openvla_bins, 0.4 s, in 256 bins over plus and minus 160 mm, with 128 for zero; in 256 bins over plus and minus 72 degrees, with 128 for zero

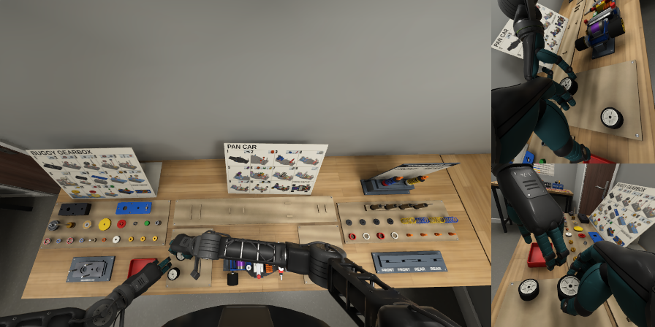R -255 362 705, -22 66 72, -90 -41 11, 38, tips 15 19 124, 24 72 126, 6 72 125, -10 42 56. L -337 413 670, -19 29 94, -75 57 -33, 75, tips 15 -2 124, 24 -92 125, 6 -92 125, -10 -40 66. Base. Head 0 69. Camera 887, 0 -36 -93

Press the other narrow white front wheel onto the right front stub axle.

206 150 112 164 129 125 61 128 128 128 128 128 128 128 128 128 128 128 128 142 142 145 139 92 98 200 128 128 128 128 128 128 128 128 128 128 128 128 128 128 128 128 128
